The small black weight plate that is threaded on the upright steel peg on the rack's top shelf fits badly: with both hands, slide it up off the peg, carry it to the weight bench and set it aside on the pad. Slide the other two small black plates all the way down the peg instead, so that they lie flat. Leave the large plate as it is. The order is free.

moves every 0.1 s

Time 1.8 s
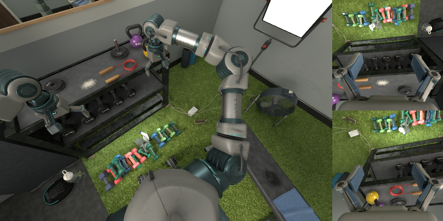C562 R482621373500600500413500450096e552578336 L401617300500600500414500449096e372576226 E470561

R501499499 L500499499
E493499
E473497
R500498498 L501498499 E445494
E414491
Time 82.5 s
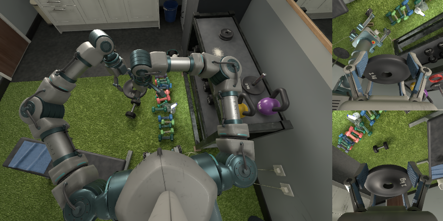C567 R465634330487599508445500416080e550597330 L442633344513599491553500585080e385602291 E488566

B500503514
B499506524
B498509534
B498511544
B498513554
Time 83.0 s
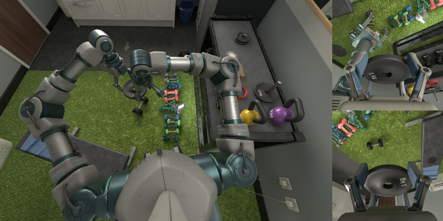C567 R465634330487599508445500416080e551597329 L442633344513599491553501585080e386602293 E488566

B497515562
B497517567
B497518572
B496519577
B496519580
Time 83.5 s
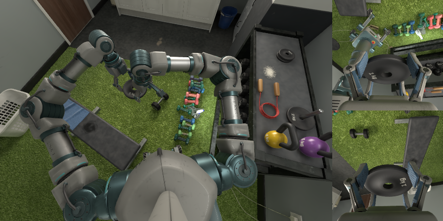C567 R465634330487599508445500416080e554597329 L442633344513599491553500585080e388602294 E488566

B496519580
B496519579
B496519577
B497518573
B497517568
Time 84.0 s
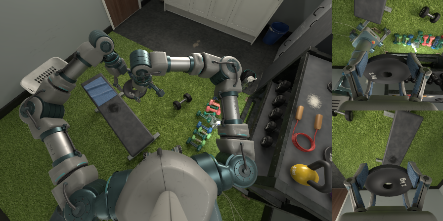C567 R466634330488599508445500416080e554597329 L443633344513599491553500585080e388602294 E488566

B497515562
B497513555
B498511546
B499509536
B499507526
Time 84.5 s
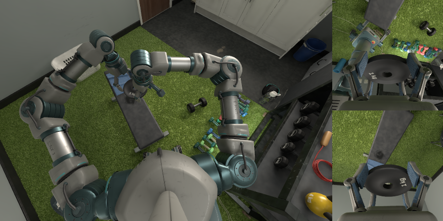C567 R466634330488599508445500416080e553597330 L443633344513599492553500585080e388602292 E488566

B499504516
hold
hold
hold
hold
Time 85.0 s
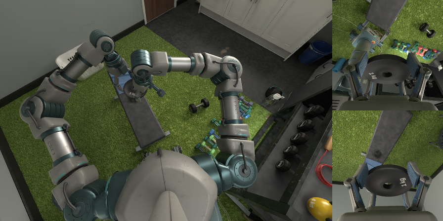C567 R466634330487599508445500416080e551597330 L443633344513599491553500585080e386602291 E488566

hold
hold
R495496502 L507498494e503506503
R495502503e496512502 L508503494e505522507
R496510503e495525505 L509512495e507539511
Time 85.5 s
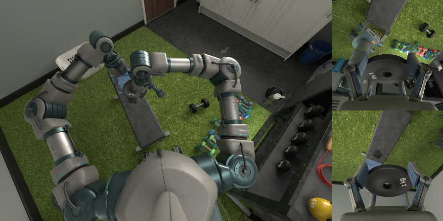C567 R465635330487599508446500416080e550597330 L442633344513599492553500585080e386604291 E488566

R496518504e495533506 L509521495498502498500e508548512
R496522504e496533506 L509525496e508548511
R496518504e496528505 L509520495e507539510
R496515502e496527505 L509517494e505534509
R496516502e495528506 L509517493e503530508
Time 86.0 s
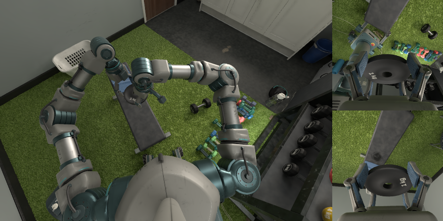C567 R467636323487599508445500416080e550602326 L444635337513599491553501585080e389615288 E488566

R496515502e495528506 L509516494e502526507
R496508503e495523505 L508509494e502519507
R496499502e496513503
L509495493500502498500
hold
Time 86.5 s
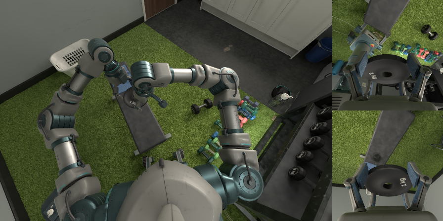C567 R468633317487599508446500416080e550604323 L445632331513599491553500585080e389615285 E488566

R496495502
hold
R496497504 L508499495
R495504502e502498500 L508505494e499500499
R494513501e503496499 L507514493e494498496
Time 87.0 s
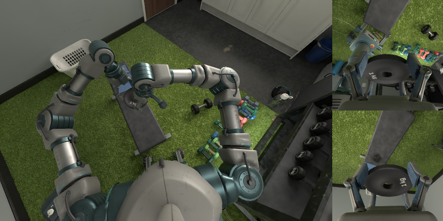C567 R468636317488599508446500416080e550604323 L445635332513599491553500585080e388615284 E488566

R492527500 L505529492e488499491
R490540500 L504543491e485503489
R489549500 L502551490e488513490
R488552500 L502554490e491524491
R488553499 L502555489
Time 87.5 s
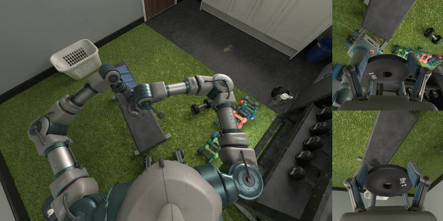C567 R465662316488599508446500416080e550614324 L442661330513599492553500585080e381620278 E488566

R489554498 L503556488
R489553499 L503556489
R488552500 L503556489
R488552500 L502556489
R488552500 L503556489
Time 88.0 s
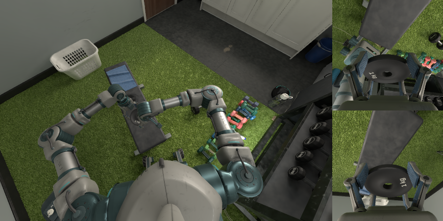C567 R461694313488599508446500416080e547632322 L438692328513599491553500585080e378635272 E488566

R488552500 L503557488
R488552500 L504557489
R490552502 L505557490
R492552503 L507557491
R493552504 L509557492
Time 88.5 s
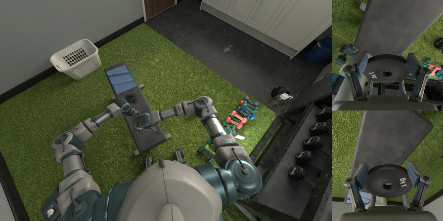C567 R459726311488599508446500416080e542648317 L436724326513599491553500585080e381649269 E488566

R494552505 L510557492
R494552505 L510557492
R494551505 L510557493e524525503
R493548506 L510554493
R494543506 L510549493500502499500
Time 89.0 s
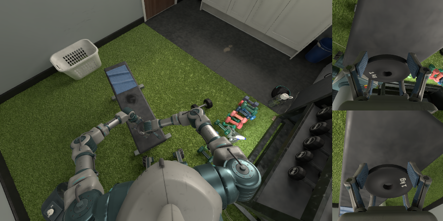C567 R459757311488599508446500416080e537663308 L436755326514599491553500585080e391662269 E488566

R494532505 L510538492
R494520505 L510527492
R493511506 L510517493
R493505506 L509511493
R493500506 L510507493
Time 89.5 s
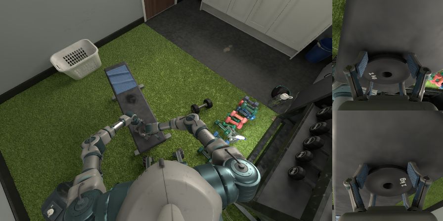C567 R459769311487599508446500416080e532670302 L435767326513599492553500585080e400669269 E488566

R494500506 L511504493
R494500506
hold
hold
R497500504502501502507 L508502495498502498507
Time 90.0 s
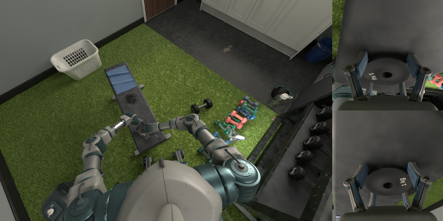C567 R459769312487599508446500416081e532670302 L435768327513599492553500585080e400670270 E488566

R500500502502501502515 L505501496498502498516
R502499500 L502501498
R505496497 L497497502
R504492498 L497492502
R503487499 L499486501
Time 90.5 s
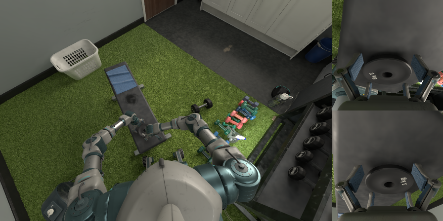C567 R460767311485598510445500416096e534670303 L435767326515598490555500584096e401670270 E488566

R502475499e510492508 L500474500
R502462499 L499461500
R502449500 L501449501
R503442501 L503442501e477474503
R504439502 L505438501e480473505
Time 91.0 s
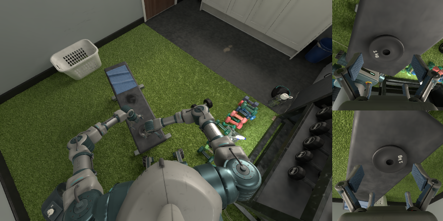C567 R461743312485598511445501416096e542660311 L436743327514599491555500584096e389660269 E488566

R504438502 L506438502e484474505
R504437503 L507438502499501499500
R505437503 L507437503
R505438503 L507437503
R505438503 L508438503
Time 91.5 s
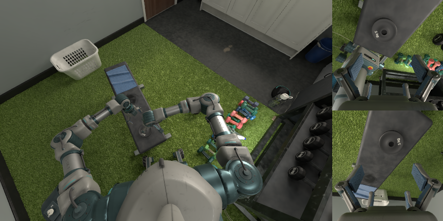C567 R463710314485598511445501416096e548643320 L439710328515598491555499583096e381647271 E488566

R505437503500500500500 L508438502e498474510
R505437503 L508437502e499473511
R505437503 L507437502498500499500e501474511
R505438503 L507438503e504474512
R504437504 L508437503
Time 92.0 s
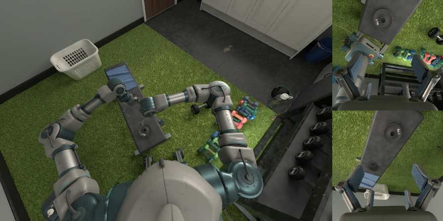C567 R465677316484598511445501416096e552625324 L442677330516598490555500583096e380632276 E488566

R504437503 L508437502499501500500
R505437503500501500500 L508437502
R505438503 L507438503
R505440503 L507441503e509464510
R504445502 L507447502500501499500e508460507
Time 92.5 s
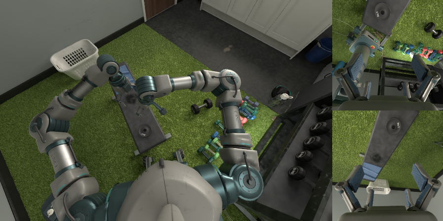C567 R467648318484598511444500417096e553607324 L445648331516598489556500583096e384616281 E488566

R503458501 L506459501e507466504
R502472500 L504473500e506474502
R501486500 L502487500
R501495500
L500499499
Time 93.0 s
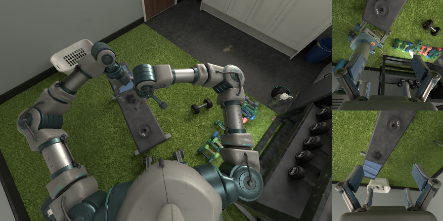C567 R467635319484598511444500417096e552600323 L447636332516598489557500582096e385605282 E488566

hold
hold
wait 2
L500499500
hold
hold
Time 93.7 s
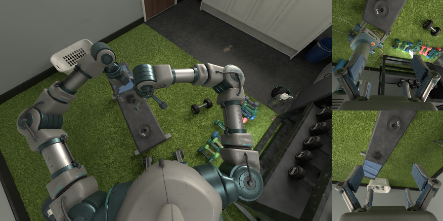C567 R467635319484598511444500417096e553600323 L446636332517598489557500582096e385605282 E488566

hold
R501496499 L501495499e504505504
R501488499e498499499 L502488498e507508505
R501479498501500501500e498492497 L502480498e510505505
R501473497e499484496 L502473498e512499504
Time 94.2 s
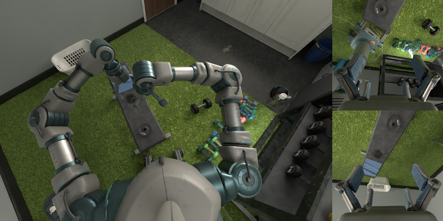C567 R467634322483598512444501417096e552603326 L446635335517598489556499583096e386611286 E488566

R501472497e498481496 L501472497e513497504
R501473500e498480496 L501473499e513493504
R501479500e499483496 L501479500e511492502
R501482500e499485497 L501482500e508489501
R501486500e499487497 L501486500e505487499
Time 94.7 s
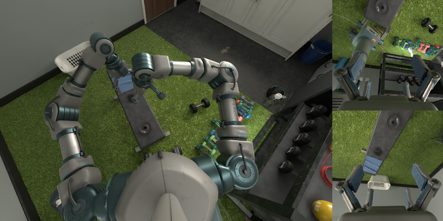C567 R465634329483598512444501417096e550604331 L444634343517598489556500583096e389619294 E488566

R501493499499500500500 Le503491499
R501498499 L501498499
hold
hold
hold
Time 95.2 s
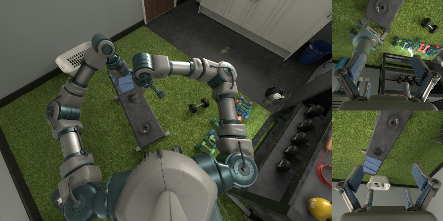C567 R465636331484598511444500417096e550605332 L444636344517598489556500583096e389619295 E488566

hold
B500499495
B501496486
B501493474
R504499500500500500500 B502491463
